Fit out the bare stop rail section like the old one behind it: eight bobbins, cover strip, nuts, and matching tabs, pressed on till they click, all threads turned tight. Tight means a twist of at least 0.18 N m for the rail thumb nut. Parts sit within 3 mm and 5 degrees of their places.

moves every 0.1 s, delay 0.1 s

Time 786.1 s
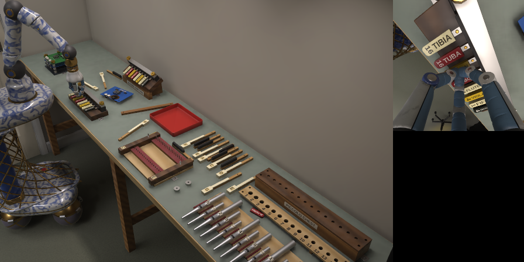C534 R328766740500600500592500460000t500495646i506503646m496504647e268649749

R500507500t500523485i473485478m528482476
R499510500
R500512500t500525482i471484474m530480472
hold
Rt500525483
hold
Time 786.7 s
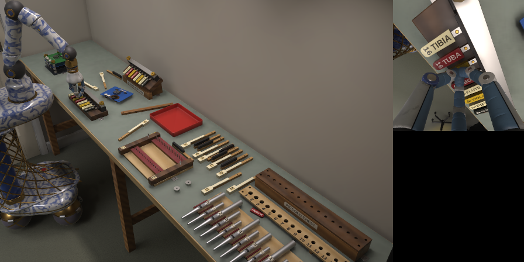C534 R328767740500600500592500460000t500495646i506503646m496504646e269650749

hold
R500504500
R499498501
R497495504
R494494508
R490496512
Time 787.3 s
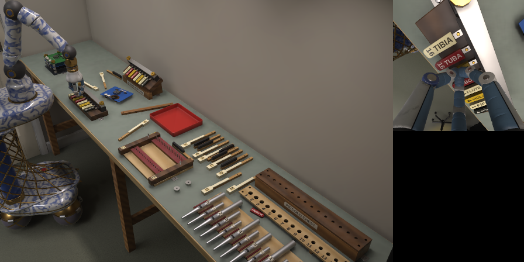C534 R327766742500600500592500460000t500495646i506503646m496504647e267649749

R489499514
R493503510
R498506503
R500507500
R500508500t500520487i477487482m524484480
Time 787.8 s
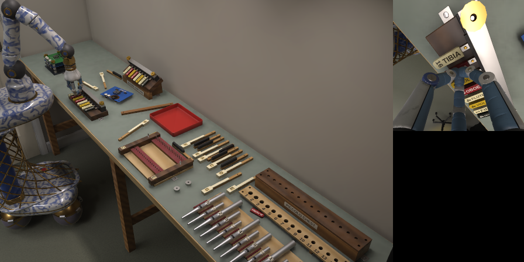C534 R324767746500600500592500460000t500495646i506503646m496504646e264648750

R499509500
R500511500t500525482i471484474m530480472
R500511500t500525483
hold
hold
R500504500m530480473
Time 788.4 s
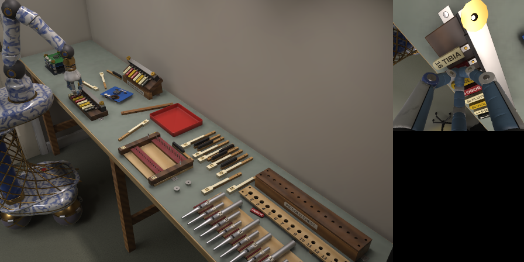C534 R324767746500600500592500460000t500496646i506503646m496505646e265649750

R499498501
R497495504
R494494508m530480472
R490496513
R488499515
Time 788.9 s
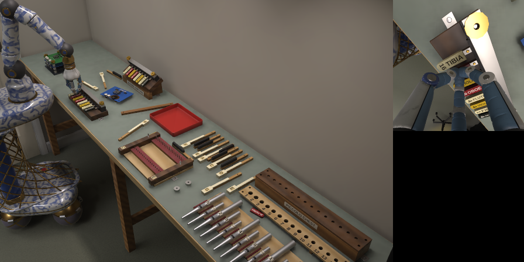C534 R322765749500600500592500460000t500495646i506503646m496504647e262648751

R492503509
R498505503
R501507501
R500508500t500520487i477487482m524484480
R499509500
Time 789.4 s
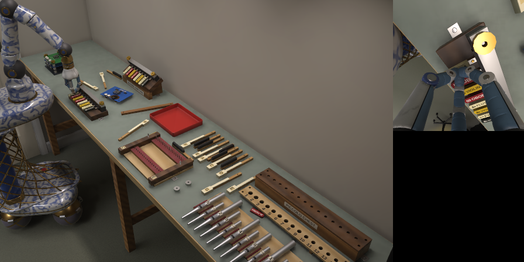C534 R319767752500600500592500460000t500495646i506503646m496504646e261648751

R500511500t500525483i471484475m530480473
R500511501
R500511501
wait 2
R500503501t500521486i474486479m526483477
R500493501t500502495i492496492m507493491
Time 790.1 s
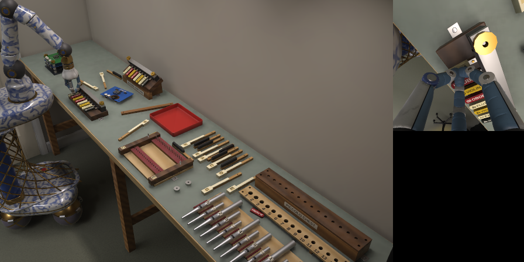C534 R319767752500600500592500460000t500495646i507503646m496505646e261648751

R500478500t500480500i514509499m484507499
R500465499t500473501i522513501m476512501
R500459500t500476502
R501457500m485508502
R500458500
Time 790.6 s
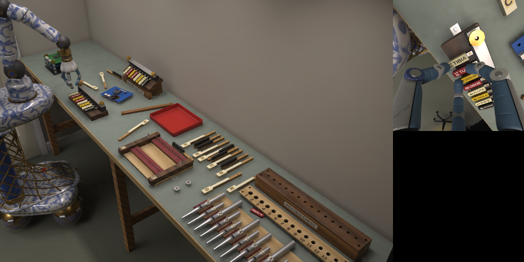C534 R319754753500600500592500460038t500471647i523513646m478513647e251647750

R500462500
R501472500i501501500
R501480500
R500490500
hold
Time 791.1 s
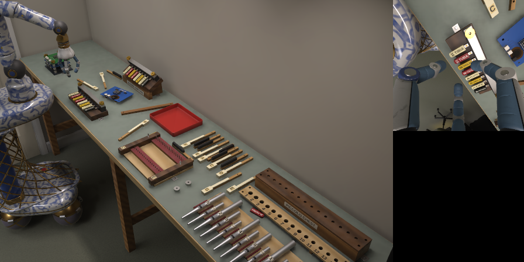C534 R319736753500600500592500460049t500467647i529516647m472516647e242646750

hold
hold
hold
hold
hold
